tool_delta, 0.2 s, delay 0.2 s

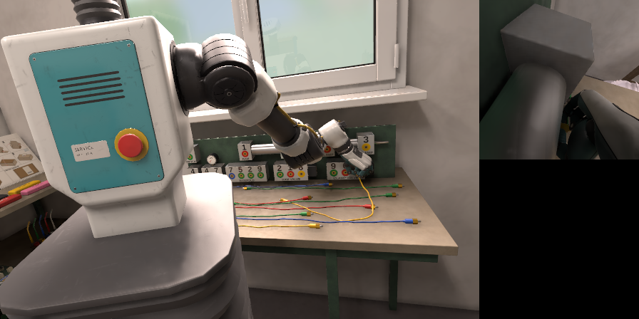R 396 439 1000, 0 94 35, 88 17 -44, 0, tips 13 36 105, 18 57 108, 6 45 62, -10 43 56, -23 42 51. Base. Camera 478, -4 29 96, 99 14 0

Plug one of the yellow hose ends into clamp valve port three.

R514493498500502501501t509525482i507474478m500500500r500500500l500500500 B500500500
